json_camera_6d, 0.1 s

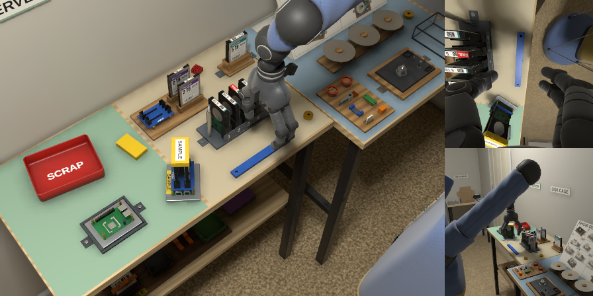R 101 -54 1359, -1 61 80, 64 62 -46, 85, tips 0 -54 177, 15 54 178, -15 54 178. Camera 1170, 0 -61 -79
{"arm": {"position": [0.101, -0.054, 1.359], "rotation": [0.771, -0.501, 0.393, 0.637, 0.618, -0.462], "gripper": 0.085, "thumb": [0.000, -0.054, 0.177], "index": [0.015, 0.054, 0.178], "middle": [-0.015, 0.054, 0.178]}}

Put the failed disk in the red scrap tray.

{"arm": {"position": [0.092, -0.095, 1.338], "rotation": [0.771, -0.502, 0.391, 0.637, 0.615, -0.464], "gripper": 0.087, "thumb": [0.000, -0.056, 0.177], "index": [0.015, 0.054, 0.178], "middle": [-0.015, 0.054, 0.179]}}
